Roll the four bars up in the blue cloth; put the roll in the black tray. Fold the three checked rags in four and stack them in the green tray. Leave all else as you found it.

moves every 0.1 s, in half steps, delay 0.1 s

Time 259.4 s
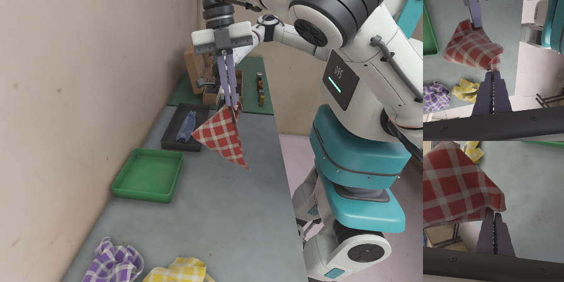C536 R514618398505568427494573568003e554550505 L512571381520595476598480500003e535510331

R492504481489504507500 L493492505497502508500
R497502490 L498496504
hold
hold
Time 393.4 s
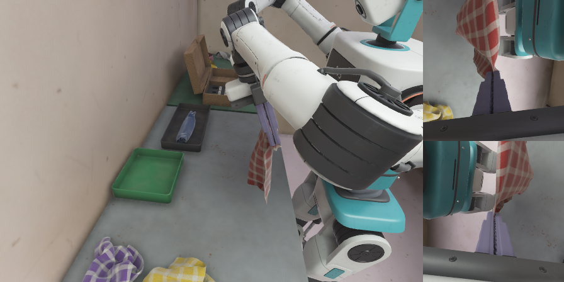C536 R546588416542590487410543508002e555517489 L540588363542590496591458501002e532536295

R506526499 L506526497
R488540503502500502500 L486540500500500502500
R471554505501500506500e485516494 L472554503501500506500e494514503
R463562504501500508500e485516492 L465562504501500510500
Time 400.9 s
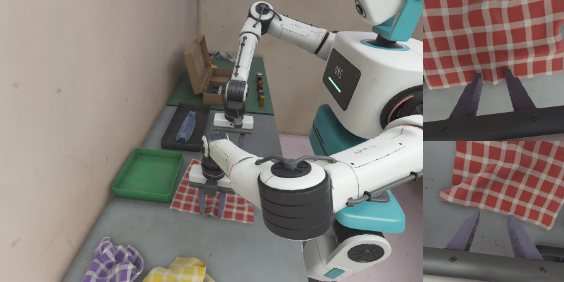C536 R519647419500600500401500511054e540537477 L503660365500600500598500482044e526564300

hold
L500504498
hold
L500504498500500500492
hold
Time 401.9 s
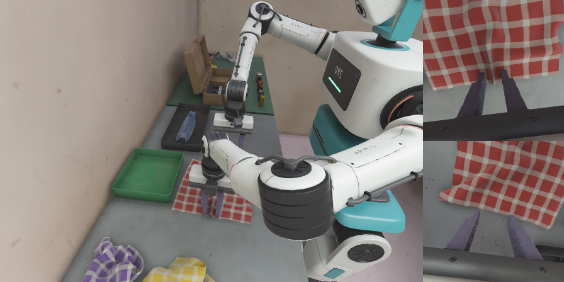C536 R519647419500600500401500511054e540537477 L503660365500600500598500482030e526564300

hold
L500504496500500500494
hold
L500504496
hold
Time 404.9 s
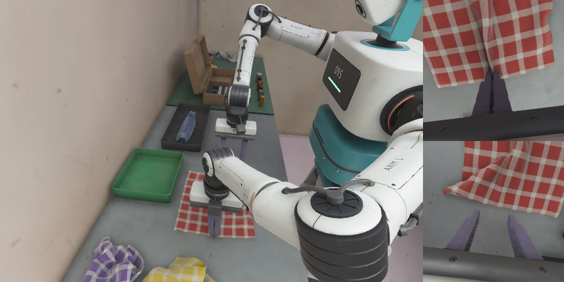C536 R521647410500600500401500511054e537538471 L505658348500600500599500485003e534562285

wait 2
L500500500
hold
L500504500
L500508500500500500510
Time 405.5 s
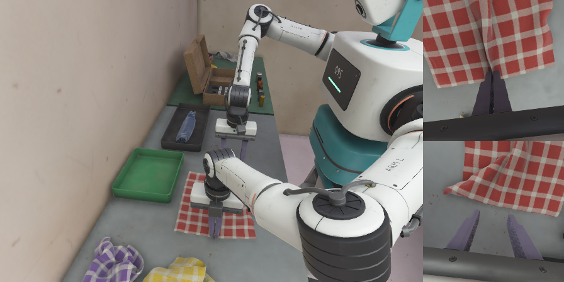C536 R521647410500600500401500511054e537538470 L505659347500600500599500486003e535562285

L500506500500500500509
hold
hold
hold
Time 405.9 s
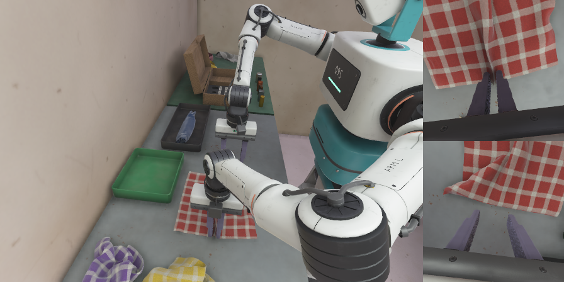C536 R521647410500600500401500511054e537538470 L505660347500600500599500486012e535562285

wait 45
L500500500500500500511
hold
hold
hold
L500502500500500500512
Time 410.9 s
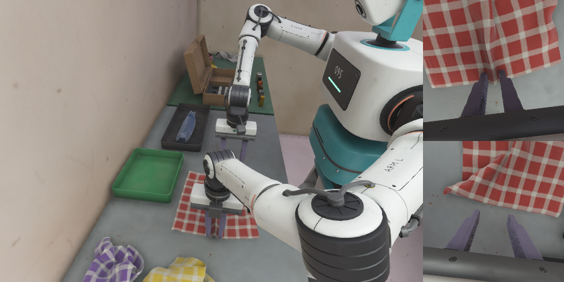C536 R521647410500600500401500511054e537538470 L505660347500600500599500486023e535562285

hold
L500500502500500500511
hold
L500498500500500500505
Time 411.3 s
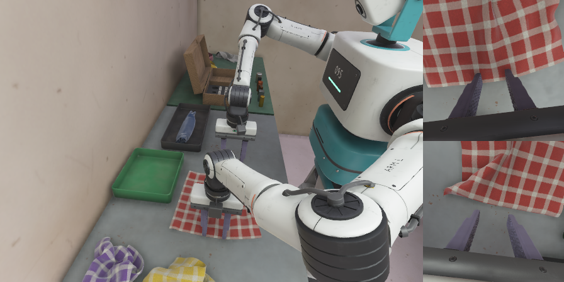C536 R521647410500600500401500511054e537538470 L505660348500600500599500486046e535562285

R500500498500502500500 L500482500500494500500
R500500496500504500500 L500464500500486500504e503476494
R503500494500508500500 L500456500500478500500
R505500492500512500500 L500458500500472500500
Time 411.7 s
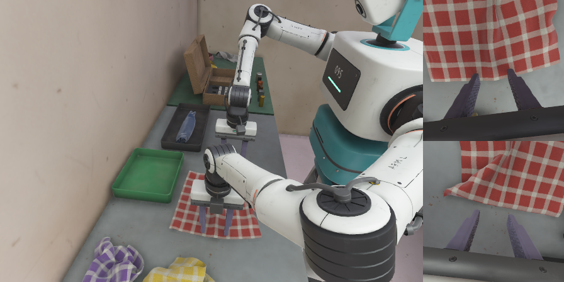C536 R521647409500600500401500513054e537538470 L505654348500600500600500493054e535560284

R505500489502516500500 L498472502500472500500
R504500484500520500500e498492480 L496488504500472500500
R506500483500524500500e498492480 L493496509500470500500
R508500483500526500500 L490496515500468500500
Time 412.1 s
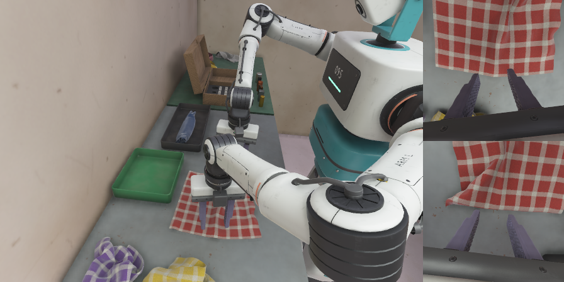C536 R522647407500600500403500526054e537538467 L505649348500600500599500514054e535558284

R508498479500528500500 L488496519500466500500
R509500477500530500500 L486498521500466500500
R509500477500532500500 L483498524500464500500
R509500475500534500500 L481498528500464500500
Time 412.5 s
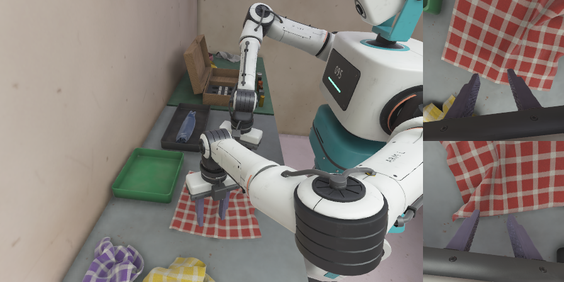C536 R524647402500600500411500547054e536537463 L502649352500600500592500539054e533558287

R509500473500536500500 L481498530500462500500
R511500473500538500500e499492470 L478498532500462500500
R511500473500538500500e500492468 L476498534500462500500
R511500473500538500500e499496472 L476496534500462500500
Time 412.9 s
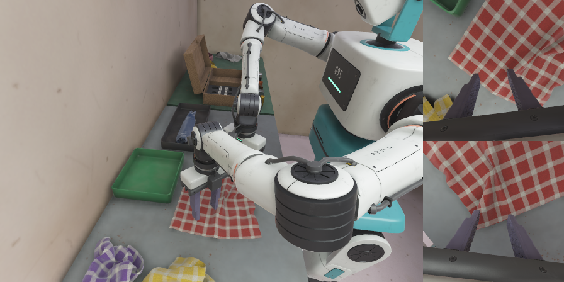C536 R526647396500600500428500569054e536536457 L497648359500600500577500564054e529559293

R511500471500538500500e501494474 L476498534500462500500
R511500471500538500500 L476498536500462502500
R511500473500538500500 L476498536500464502500
R511500473498538500500 L476498536502466500500
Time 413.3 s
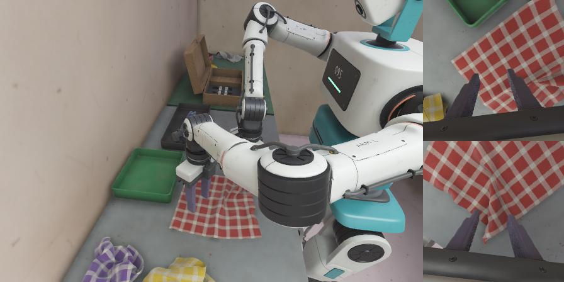C536 R528647390500600501450500587054e536535450 L492648367500600500556500583054e525560301

R509500473498536500500 L478500534502468500500
R509500473500534500500 L478500532500470500500e488498537
R509500475500534500500 L479500530500472502500
R508500479500532500500e497512490 L479498528500474502500
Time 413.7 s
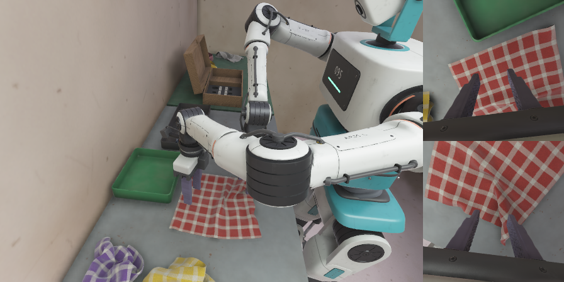C536 R531647384500600500476500597054e536535445 L487648374501600500534500594054e522560309

R508500479500528500500e497512492 L483498526500476500500
R508500481500526500500e499508488 L485500525500478500500
R508500483500524500500e497514492 L488502519500484500500
R506500485500520500500e494522499 L488500515500488500500
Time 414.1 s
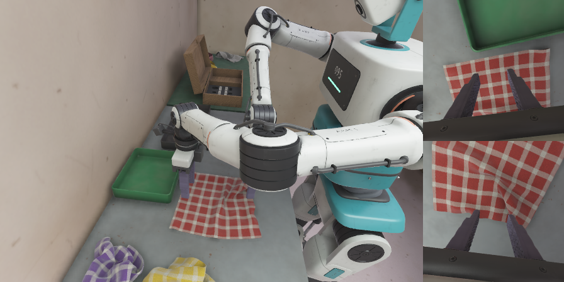C536 R532647380500600500497500600054e536537442 L483647379500600500517500599054e520561316

R503500488500516500500 L491500511500490502500
R503500490500514500500 L495500506500494502500
R503500492500510502500 L498498502
R503500494500506502500
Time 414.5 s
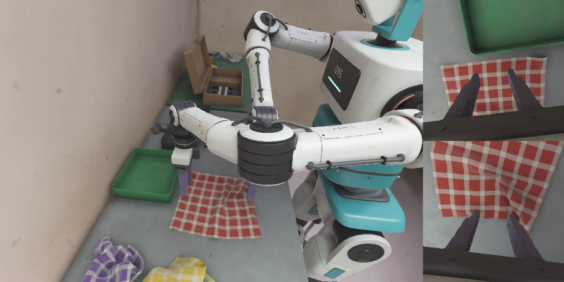C536 R533647378500600500508499600054e535540441 L482648381500600500511500599054e520561319

L500500500
hold
hold
hold
R502510502 L498510504
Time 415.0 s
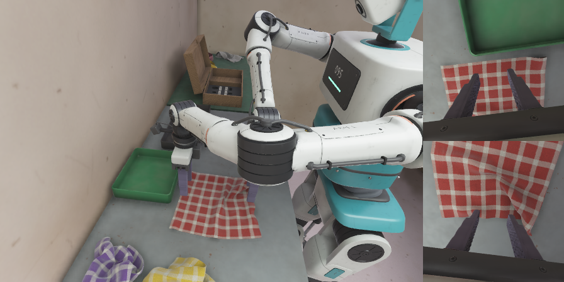C536 R533647377500600500511500599054e535540440 L482647381500600500511500599054e520561319

R504524504500498500500e493526507 L495522508500502500500
R505536507498494498500 L493536511500504500500
R505542507498494500500e493538507 L492544513500504500500
R505542507500494500500e493544507 L493542511500504500500
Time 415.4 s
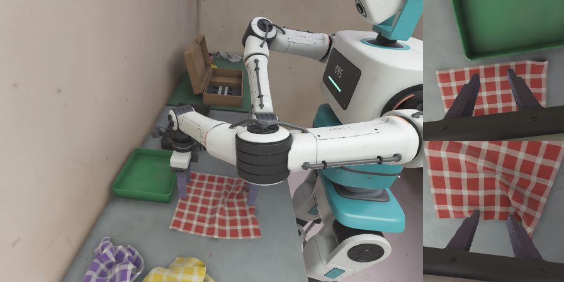C536 R534652378500600500509500600054e534544441 L481652383500600500513500599054e520563322

R506534505e495536506 L495534509
R502522504500498500500 L495522506
R500512502 L500512500
R498504500500500500497 L500504500
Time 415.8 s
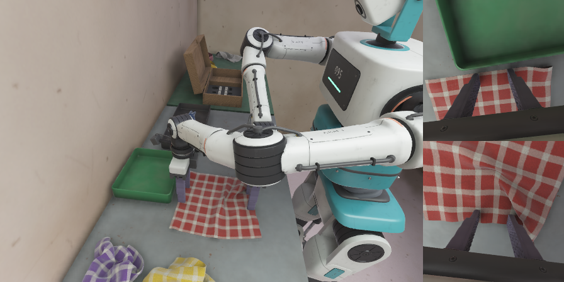C536 R535659379500600500506500600054e533551442 L480660385500600500514500599054e520568326

R500504500500500500496 L500504500
R500504500500500500508 L500504500
hold
hold
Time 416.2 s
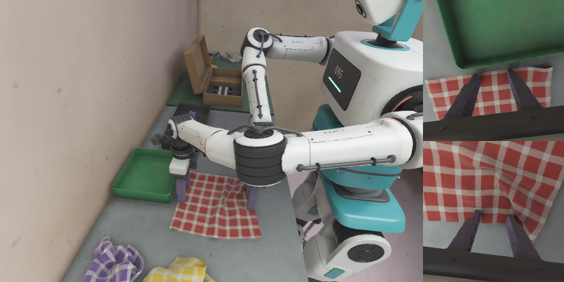C536 R535660379500600500506500600050e533551442 L480660385500600500514500599054e520568326

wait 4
R500504500500500500492 L500504500500500500490
L500504500500500500490
L500504500500500500490
hold
hold
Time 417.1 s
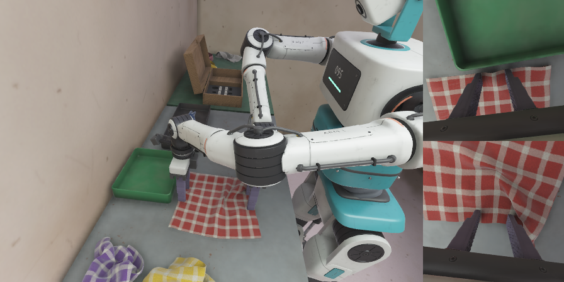C536 R535660379500600500506500600046e533551442 L480660385500600500514500599045e520568326

L500504500500500498504
R500504500500500500496 L500504500500500498497
L500504500500500500500
hold
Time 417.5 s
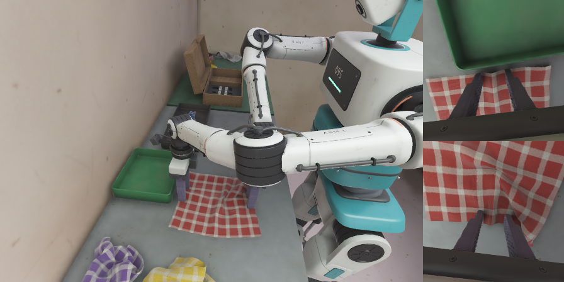C536 R535660379500600500506500600041e533551442 L480660385500600500514500599048e520568326

L500504498
hold
hold
R500504500500500500493 L500504500500500500493
